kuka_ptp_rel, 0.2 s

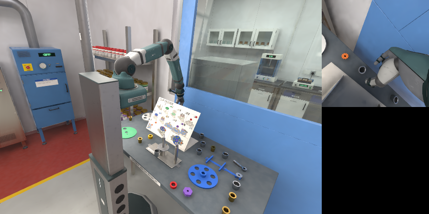R joints -4 66 85 13 0, 616 50 161, -37 -2 -93, 93 6 -37, 34, tips 15 13 124, 15 80 126, 6 44 74. Torso joints 982. Base. Camera -393 -727 729, 65 64 -40, 71 -70 5

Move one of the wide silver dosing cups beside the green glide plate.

PTP_REL {A1 -0.08, A2 5.33, A3 -3.70, A4 -1.63, A5 0.07}
GRIP(34.2)
